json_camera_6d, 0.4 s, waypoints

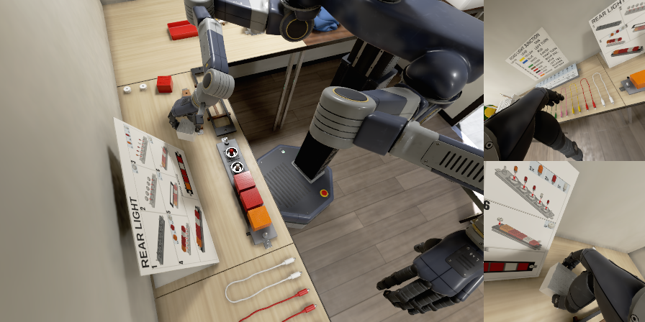R -187 -115 824, -5 49 87, -97 -21 7, 52, tips 15 13 124, 23 80 125, 6 80 125, -9 40 59, -21 40 53. L 311 206 465, -4 49 87, 79 -52 33, 96, tips 15 12 123, 21 -106 124, 4 -106 125, -13 -107 122, -28 -104 102. Base. Camera 792, 4 -49 -87
{"right": {"position": [-0.187, -0.115, 0.824], "rotation": [-0.219, 0.845, -0.488, -0.975, -0.214, 0.067], "gripper": 0.052, "thumb": [0.015, 0.013, 0.124], "index": [0.023, 0.080, 0.125], "middle": [0.006, 0.080, 0.125], "ring": [-0.009, 0.040, 0.059], "little": [-0.021, 0.040, 0.053]}, "left": {"position": [0.311, 0.206, 0.465], "rotation": [-0.612, -0.701, 0.366, 0.790, -0.519, 0.327], "gripper": 0.096, "thumb": [0.015, 0.012, 0.123], "index": [0.021, -0.106, 0.124], "middle": [0.004, -0.106, 0.125], "ring": [-0.013, -0.107, 0.122], "little": [-0.028, -0.104, 0.102]}, "base": [0.000, 0.000, 0.000]}

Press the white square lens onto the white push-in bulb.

{"right": {"position": [-0.107, -0.074, 0.803], "rotation": [0.052, 0.871, -0.489, -0.998, 0.024, -0.062], "gripper": 0.038, "thumb": [0.017, 0.042, 0.118], "index": [0.022, 0.066, 0.123], "middle": [0.006, 0.065, 0.121], "ring": [-0.010, 0.042, 0.056], "little": [-0.021, 0.041, 0.052]}, "left": {"position": [0.311, 0.206, 0.465], "rotation": [-0.612, -0.701, 0.366, 0.790, -0.519, 0.327], "gripper": 0.096, "thumb": [0.015, 0.012, 0.123], "index": [0.021, -0.106, 0.124], "middle": [0.004, -0.106, 0.125], "ring": [-0.013, -0.107, 0.122], "little": [-0.028, -0.104, 0.102]}, "base": [0.000, 0.000, 0.000]}
